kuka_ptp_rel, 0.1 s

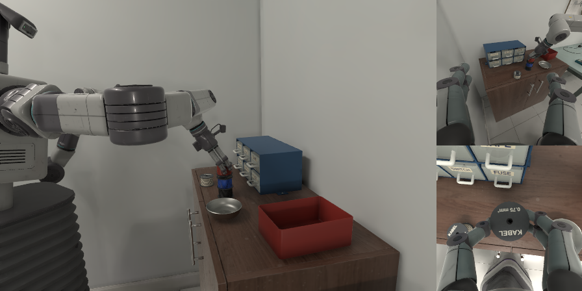R joints 47 89 -36 114 -117 77 -26, 534 -487 115, 40 -29 -87, -59 -81 0, 44, tips 0 -31 145, 12 30 146, -12 31 146. L joints 40 4 -21 132 54 -81 79, 549 -36 318, 35 -90 -27, -93 -36 -1, 126, tips 0 75 145, 12 -74 147, -12 -74 147. Torso joints 195. Camera -167 -975 376, 79 57 -21, 57 -82 -5

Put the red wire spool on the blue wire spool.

R: PTP_REL {A1 -0.27, A2 -0.14, A3 -0.22, A4 -0.19, A5 -0.32, A6 -0.40, A7 0.09}
R: GRIP(29.7)
